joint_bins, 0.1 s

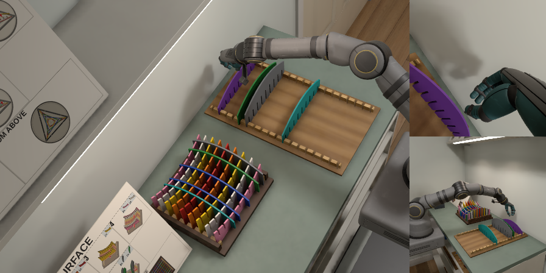R joints 24 64 45 56 -75 40 26, 712 -67 131, 5 -29 -95, 100 3 5, 13, tips 12 27 105, 17 52 105, 4 52 106. Torso joints 581. Base. Camera 9 821 1453, 40 -39 -83, -82 -55 -14

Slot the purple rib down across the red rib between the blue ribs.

130 131 132 127 125 129 127 40 128 128 128 128 128 128 128 128 128 128 128 128 128
